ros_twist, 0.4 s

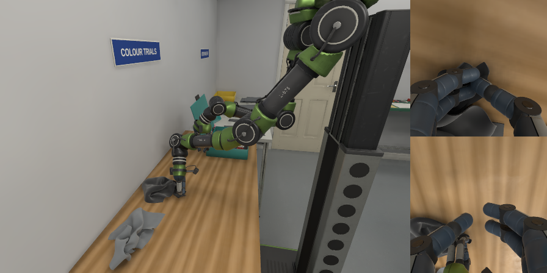R 502 -70 1023, 0 5 -100, -100 0 0, 13, tips 0 -16 146, 12 14 147, -12 14 146. L 566 111 877, 0 0 -100, -20 98 0, 0, tips 0 0 142, 12 -7 144, -12 -10 143. Base. Camera 290 879 1494, 19 -90 -38, -98 -20 0

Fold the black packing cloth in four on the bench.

right_twist: {linear: {x: -0.005, y: -0.001, z: 0.001}, angular: {x: 0.02, y: -0.02, z: -0.04}}
right_gripper: {position: 0.012}
right_thumb: {thumb_x: 0.000, thumb_y: 0.000, thumb_z: 0.000}
right_index: {index_x: 0.000, index_y: 0.000, index_z: 0.000}
right_middle: {middle_x: 0.000, middle_y: 0.000, middle_z: 0.000}
left_twist: {linear: {x: 0.001, y: 0.000, z: 0.016}, angular: {x: 0.00, y: 0.01, z: -0.02}}
left_gripper: {position: 0.000}
left_thumb: {thumb_x: 0.000, thumb_y: -0.001, thumb_z: 0.000}
left_index: {index_x: 0.000, index_y: 0.003, index_z: -0.002}
left_middle: {middle_x: 0.000, middle_y: 0.000, middle_z: 0.000}
cmd_vel: {linear: {x: 0.000, y: 0.000}, angular: {z: 0.000}}
